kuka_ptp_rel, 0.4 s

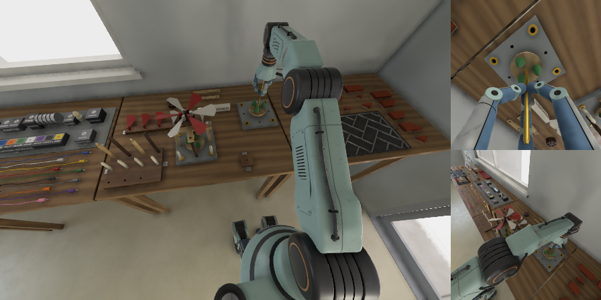R joints 7 51 40 1 80 -121, 654 -75 163, 0 0 -100, -42 91 0, 2, tips 0 -8 146, 8 5 145, -8 5 146. Torso joints 241. Base. Camera 41 200 673, 51 -7 -86, -15 -99 0

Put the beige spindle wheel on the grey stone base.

PTP_REL {A1 -0.01, A2 0.16, A3 0.41, A4 0.00, A5 -0.58, A6 0.00}
GRIP(0.5)
